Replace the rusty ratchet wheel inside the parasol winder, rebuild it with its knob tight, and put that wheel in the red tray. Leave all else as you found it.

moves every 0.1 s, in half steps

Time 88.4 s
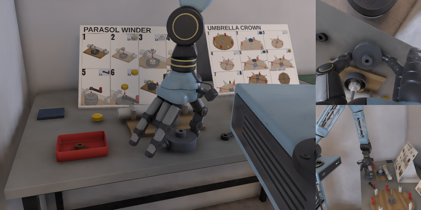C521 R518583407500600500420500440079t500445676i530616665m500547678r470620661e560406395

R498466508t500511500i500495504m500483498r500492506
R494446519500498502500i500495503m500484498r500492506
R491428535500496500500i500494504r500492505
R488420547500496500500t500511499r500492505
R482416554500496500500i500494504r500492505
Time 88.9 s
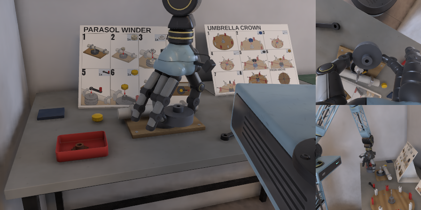C521 R516566415500600501422500438078t500445676i530607671m500546678r470607670e572400391

R481420559500496500500r500492505
R478440573498494500500i500497501r500492504
R474466582498492500500e525522536
R478504575500494500500i500499500r500495502
R482532555500496500500i500496502r500496502
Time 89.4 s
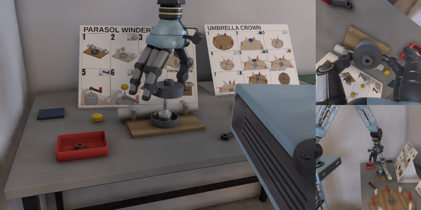C521 R510557434500600500425500433078t500445676i530602673m500547678r470597675e580402395

R489542530i500494503
R495538513
R500522500
Ri500497501
hold
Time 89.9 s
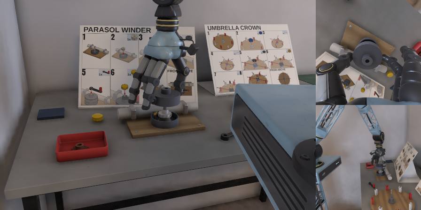C521 R509563436500600500426500433078t500446676i530596676m500547678r470594677e577407401

hold
hold
R500500500
R500502500
R498506500
R500510500
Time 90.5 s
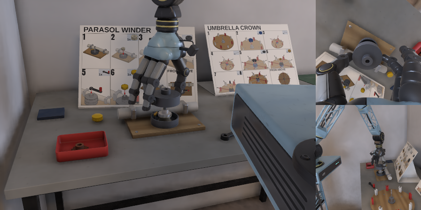C521 R509564436500600500426500433078t500445676i530595676m500547678r470594677e577407401

R500510500
R500510500
R500510500
R500512500
R502512500
